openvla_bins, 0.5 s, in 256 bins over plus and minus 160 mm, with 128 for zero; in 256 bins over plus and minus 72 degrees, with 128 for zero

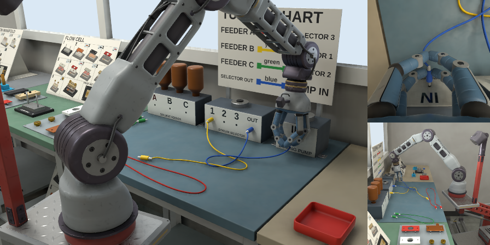R 301 57 1125, -8 98 20, -76 -19 62, 0, tips 18 -5 145, 18 5 145, -18 11 144, -18 -11 144. Base. Camera 512, -3 -94 -35

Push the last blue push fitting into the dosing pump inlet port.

134 125 135 128 128 128 0 128 128 128 128 128 128 128 128 128 128 128 128 128 128 128
